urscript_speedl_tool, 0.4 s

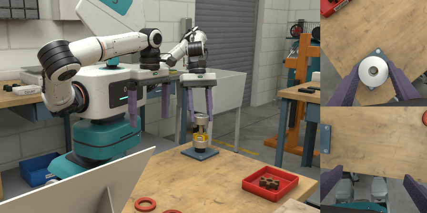R -31 300 982, 0 100 0, -72 0 -70, 128. L 153 334 1098, 8 94 -33, -97 -1 -24, 57. Base. Camera 473, 0 25 97, 100 -1 0

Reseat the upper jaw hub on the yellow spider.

speedl(in_tool([0.000, 0.000, 0.000, 0.00, 0.00, 0.00]), a=5) # right
rq_move(0) # right
speedl(in_tool([-0.008, 0.000, 0.021, 0.01, 0.00, 0.03]), a=5) # left
rq_move(162) # left
set_base([0.000, 0.000, 0.000])
